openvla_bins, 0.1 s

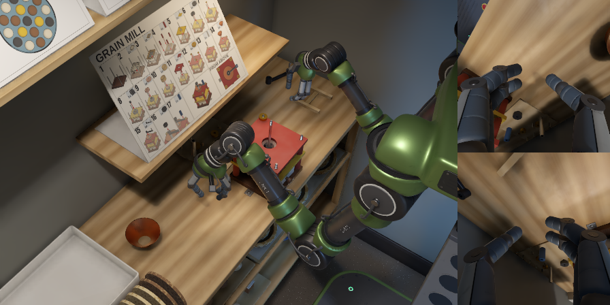R 211 -205 1890, -27 59 76, 38 79 -48, 32, tips 0 -25 146, 12 24 147, -12 24 147. L -52 113 1600, -1 65 76, -100 1 -3, 33, tips 0 26 146, 12 -25 147, -12 -24 147. Base. Camera 1427, 1 -65 -76

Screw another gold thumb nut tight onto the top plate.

111 132 126 132 119 131 65 128 128 128 128 128 128 128 128 128 128 128 128 128 128 128 66 128 128 128 128 128 128 128 128 128 128 128 128
